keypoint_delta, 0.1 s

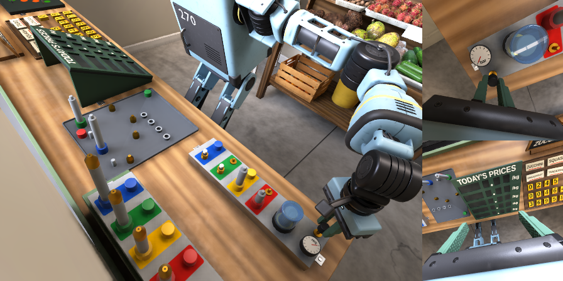R -381 201 837, 0 100 0, -69 0 72, 110. L 327 501 222, 0 100 0, -10 0 99, 21. Base. Camera 575, 9 73 67, 99 -12 0

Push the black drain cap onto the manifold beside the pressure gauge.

L500504501500500491498500508 B500500500
